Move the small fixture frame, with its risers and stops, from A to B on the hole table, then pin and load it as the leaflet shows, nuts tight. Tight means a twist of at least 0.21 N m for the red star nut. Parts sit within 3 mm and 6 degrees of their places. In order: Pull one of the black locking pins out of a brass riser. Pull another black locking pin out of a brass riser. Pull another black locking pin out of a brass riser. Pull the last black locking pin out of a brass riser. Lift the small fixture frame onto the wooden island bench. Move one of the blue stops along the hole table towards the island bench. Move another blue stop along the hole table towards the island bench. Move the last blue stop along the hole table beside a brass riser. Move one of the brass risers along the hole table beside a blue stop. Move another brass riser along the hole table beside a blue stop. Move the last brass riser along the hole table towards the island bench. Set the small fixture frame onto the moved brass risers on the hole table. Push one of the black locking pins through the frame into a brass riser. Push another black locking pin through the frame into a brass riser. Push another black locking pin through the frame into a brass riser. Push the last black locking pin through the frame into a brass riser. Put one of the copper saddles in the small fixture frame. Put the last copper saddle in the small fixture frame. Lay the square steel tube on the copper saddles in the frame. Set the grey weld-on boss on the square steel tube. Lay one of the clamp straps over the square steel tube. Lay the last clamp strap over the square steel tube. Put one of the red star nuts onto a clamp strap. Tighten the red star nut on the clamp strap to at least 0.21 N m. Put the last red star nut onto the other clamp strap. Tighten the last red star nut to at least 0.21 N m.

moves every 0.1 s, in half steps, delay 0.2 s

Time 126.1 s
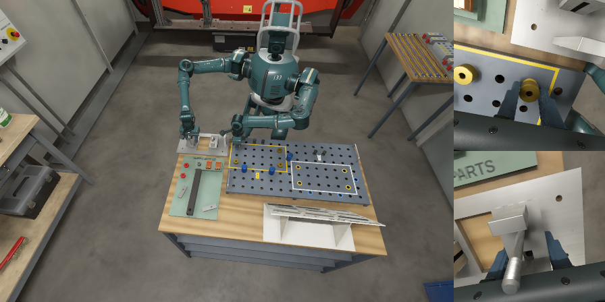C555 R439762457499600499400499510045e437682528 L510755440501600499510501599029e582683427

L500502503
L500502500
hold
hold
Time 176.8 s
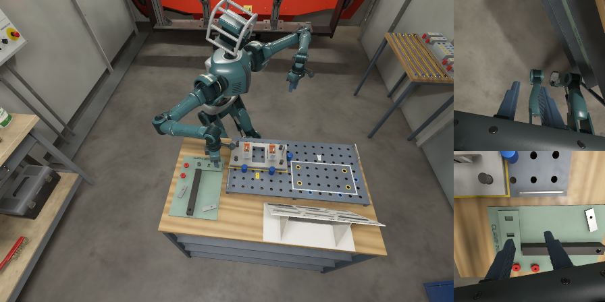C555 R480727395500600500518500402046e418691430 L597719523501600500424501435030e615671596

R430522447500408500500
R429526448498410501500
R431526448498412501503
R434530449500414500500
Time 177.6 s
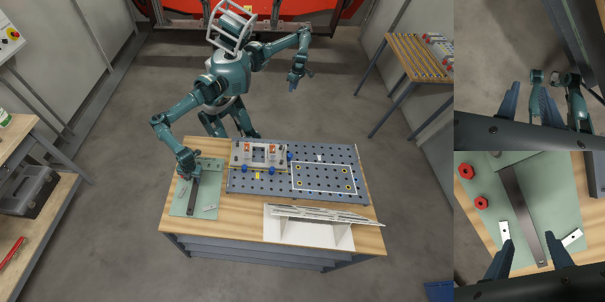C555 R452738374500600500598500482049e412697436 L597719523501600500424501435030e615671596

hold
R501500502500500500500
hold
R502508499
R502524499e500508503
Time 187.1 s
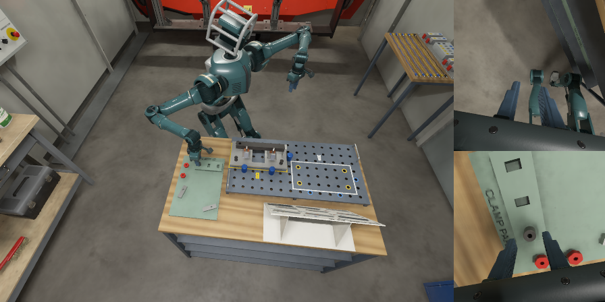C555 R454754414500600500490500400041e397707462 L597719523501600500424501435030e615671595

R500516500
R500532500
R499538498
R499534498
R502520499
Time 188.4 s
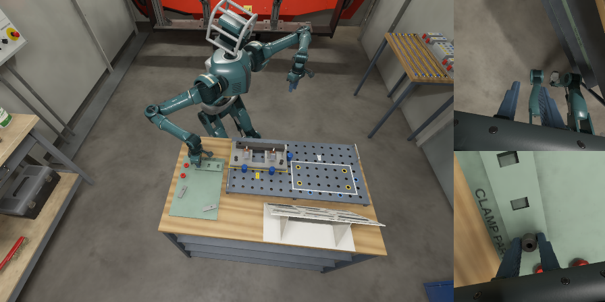C555 R454762414500600500490500400022e396706462 L597719523501600500424501435030e615671596

R500496500
R503478500e502508499
R510458502
R532438507
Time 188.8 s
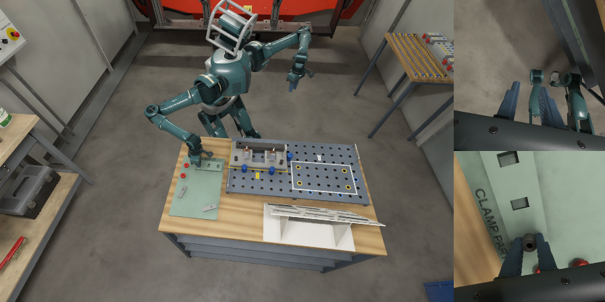C555 R454762414500600500490500400021e396706462 L597719523501600500424501435030e615671595

R557432514
R578430517
R585432519e544480419
R588436519
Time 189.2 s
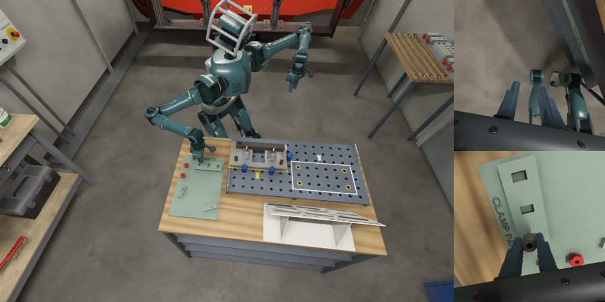C555 R460751416500600499490499401021e398705457 L597719523501600500424501435030e615671595

R589438520
R591440522
R592442521
R593444522
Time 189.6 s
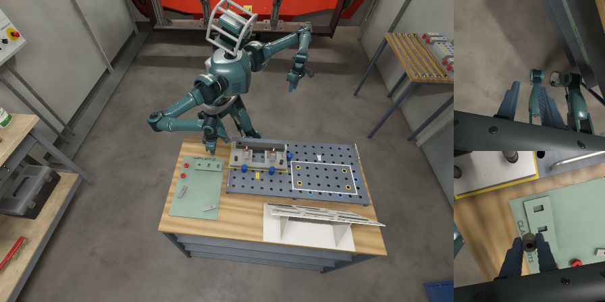C555 R479737420500600499490499401021e409698439 L597719523501600500424501435030e615671595

R593446522
R592450521
R589458520
R567484516
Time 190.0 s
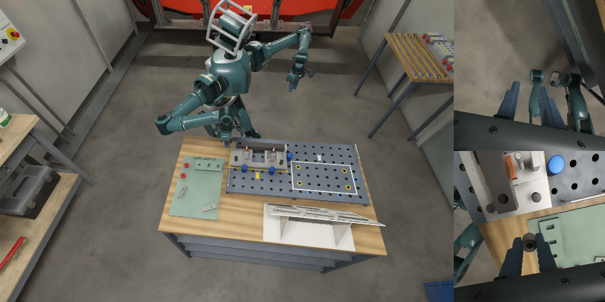C555 R498725424500600499490499401021e425687425 L597719523501600500424501435030e615671595

R539506508
R515512503
hold
hold
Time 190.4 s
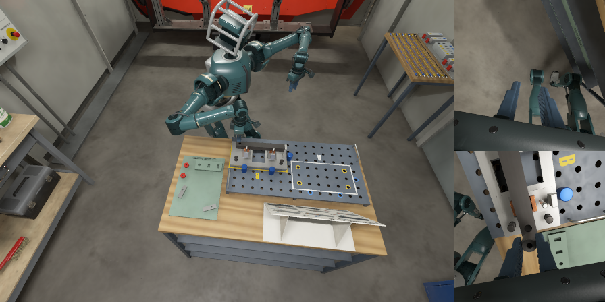C555 R512721427500600500490500401021e439680418 L597719523501600500424501435030e615671595

hold
R500514500
R498526501
R498524501
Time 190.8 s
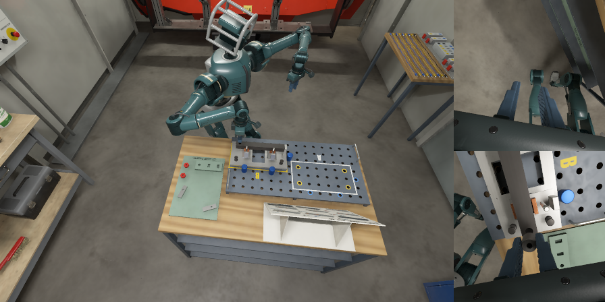C555 R513722427500600500490500401021e440680418 L597719523501600500424501435030e615671595

R500514500
R500506500
R500504500
R500506500
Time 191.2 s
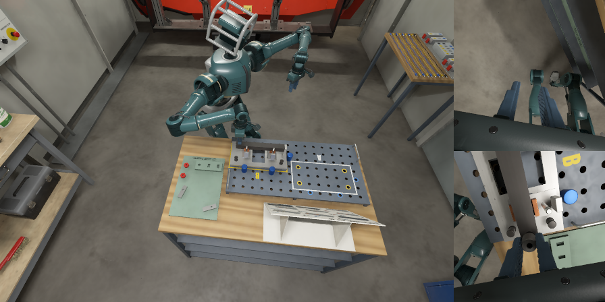C555 R513726427500600500490500401021e439681418 L597719523501600500424501435030e615671595

R500506500
Re498496501
hold
hold
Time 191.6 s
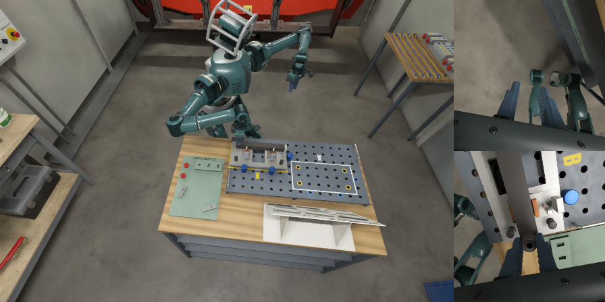C555 R513727427500600500490500401021e439681418 L597719523501600500424501435030e615671595

hold
R500508500
R500516500
hold
R500504500
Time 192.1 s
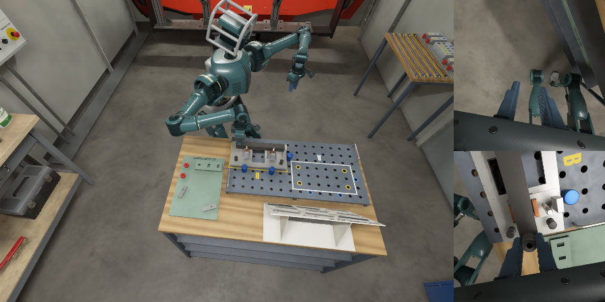C555 R513727427500600500490500401021e439681418 L597719523501600500424501435030e615671595

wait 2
R500504500500500500511
hold
R500502500
hold
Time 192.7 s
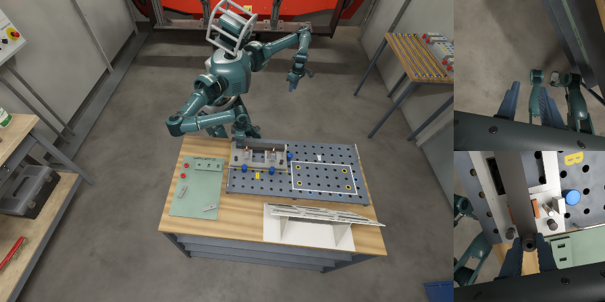C555 R513729427500600499490500401024e439681418 L597719523501600500424501435030e615671595

R499484498
R497460497
R481452487500492500500
R454466468500478500500
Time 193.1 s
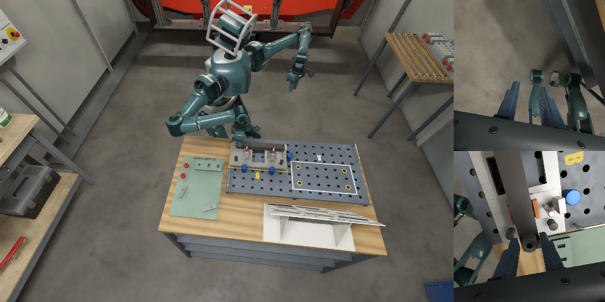C555 R513728427500600499490499401032e439681418 L597719523501600500424501435030e615671595

R431492451500468500503
R420516442500462500500
R419532440500460500500
R420536442500460500500
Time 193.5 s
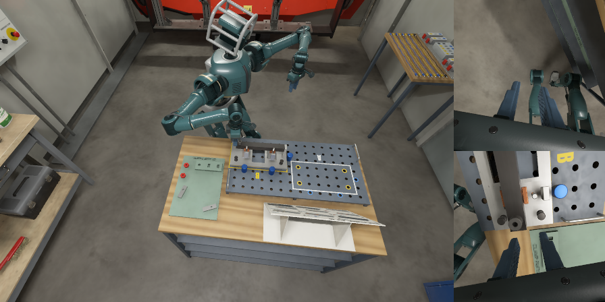C555 R502722420501600499507499400035e427686423 L597719523501600500424501435030e615671596

R418534442498460501500
R418532442498460501500
R418534442498460501503e459530541
R419534440500460500500e468532536
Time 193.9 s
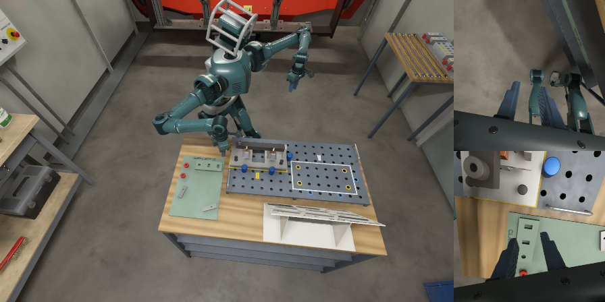C555 R487728409501600500531499405035e418692430 L597719523501600500424501435030e615671596

R419534440500460500500
R419534440498460501500
R418536442498460501500
R419536440498460501500
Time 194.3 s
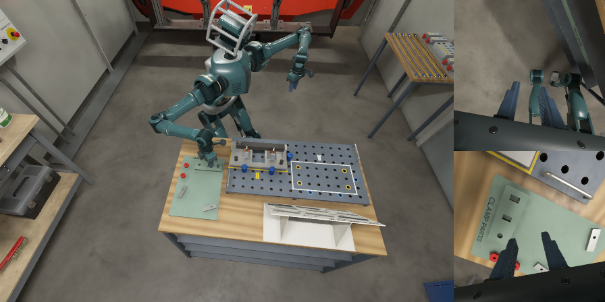C555 R470735397501600500557500418038e410698438 L597719523501600500424501435030e615671596

R418538442498460501503
R418540442498460501500e495506507
R420542442500460500500e498508504
R423546442500462500500
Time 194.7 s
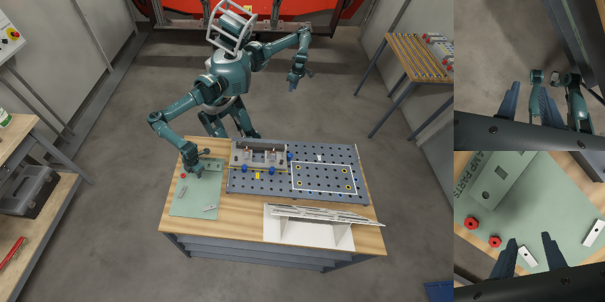C555 R453743385500600500578500437041e406699443 L597719523501600500424501435030e615671596

R435546450498468501500
R457544469498478501500
R480532483498488501500
R493516492
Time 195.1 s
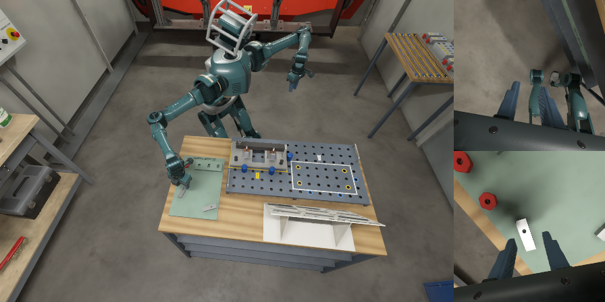C555 R436753374500600501591500459041e406699442 L597719523501600500424501435030e615671596

hold
hold
hold
R500500500
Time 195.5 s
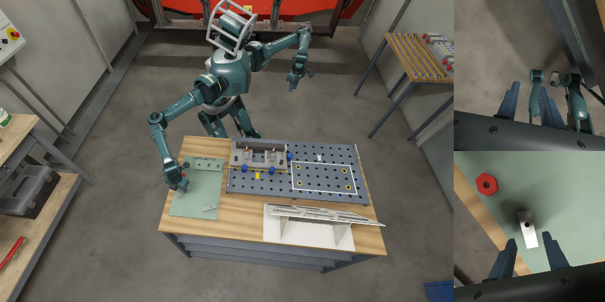C555 R434757372499600500593501464041e407699442 L597719523501600500424501435030e615671596

R500510500
R500526503
R500538503
R500542503
R500530500499500498460
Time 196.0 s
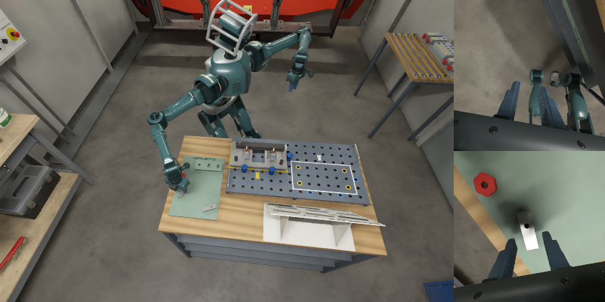C555 R434759372499600500593501464041e407699442 L597719523501600500424501435030e615671595

R500514500
hold
hold
hold
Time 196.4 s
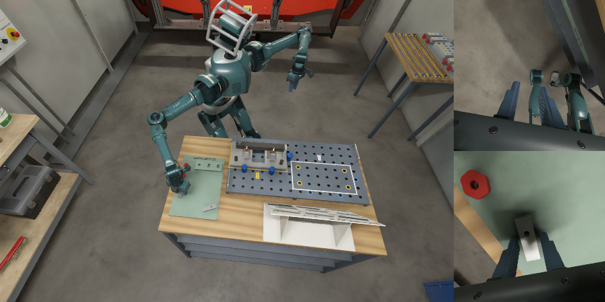C555 R434766372500600499593500464029e407699441 L597719523501600500424501435030e615671595

hold
R504488502500504500500e500506500
R512470505500508500500e497506505
R532452512500520500500e500506500
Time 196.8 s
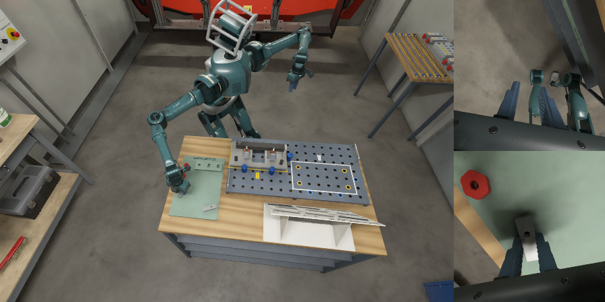C555 R433765372500600499593500464021e407699442 L597719523501600500424501435030e615671595

R557444522500538500500
R579442527500552500500
R588448532500558500500
R594450535502564499500
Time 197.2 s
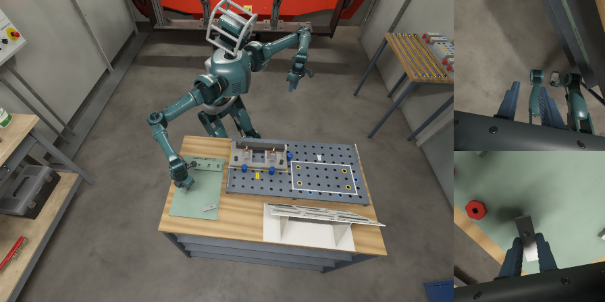C555 R442756376500600499584500446021e407700442 L597719523501600500424501435030e615671595

R594454538502564499500
R595454537502564499500
R597456535500566500500
R595458537500566500500
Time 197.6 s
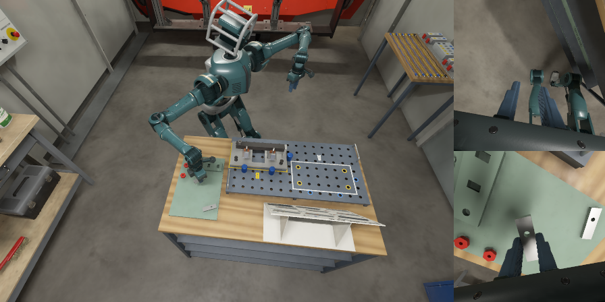C555 R462745383500600499552499415021e410697438 L597719523501600500424501435030e615671595

R598458537502566499500
R598458537502566499500
R597458535500566500500
R595460537500566500500e561464463
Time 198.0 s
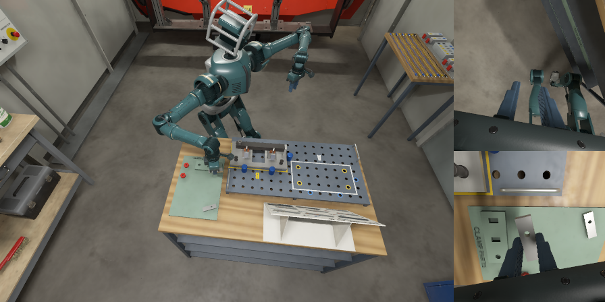C555 R482736390500600500508500400021e418692430 L597719523501600500424501435030e615671595

R595460537499566498500e565460465
R598460537499568498500e570454468
R598464537500568500500e577458470
R600464535500568500500e581460475
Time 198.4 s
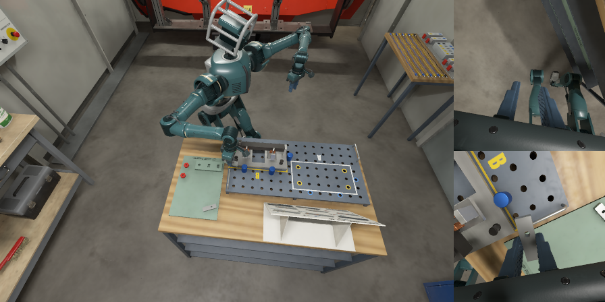C555 R502728397500600499461499408021e430685422 L597719523501600500424501435030e615671595

R598466537502566499500e584462480
R599464538500568497500e589460486
R598466537499568498500e590460494
R602470538499570498500e595460500
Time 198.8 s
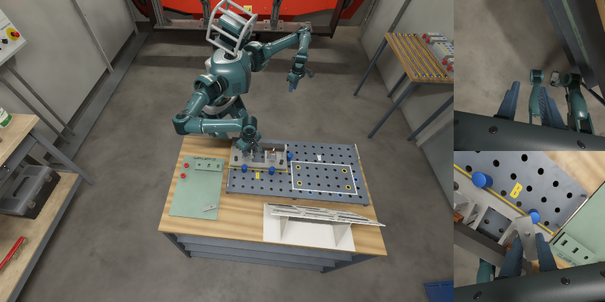C555 R523720405500600500423500436021e448676416 L597719523501600500424501435030e615671595

R602474538500570500500
R598484537500566500500
R590496533500560500500
R568510526499548498500
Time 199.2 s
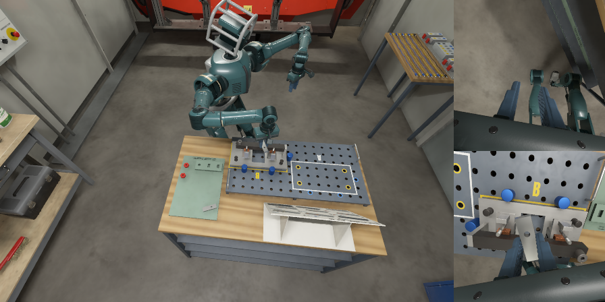C555 R544714412500600499402500481021e467668416 L597719523501600500424501435030e615671595

R540524516499528498500
R515532505500512497500
R506534500502504499500
R500524500
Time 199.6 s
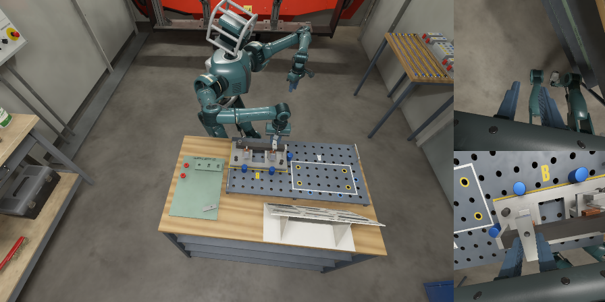C555 R557718417500600499400500509021e482666418 L597719523501600500424501435030e615671595

hold
hold
hold
R500502500
